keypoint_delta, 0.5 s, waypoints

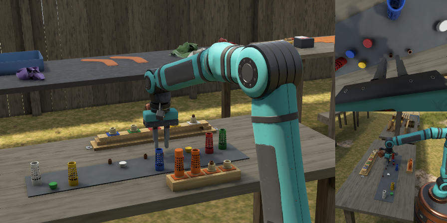R -38 586 1516, 0 100 0, -97 0 -24, 24. Camera 634, -1 30 96, 100 3 0

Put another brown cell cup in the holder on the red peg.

R499524499501500500501500500
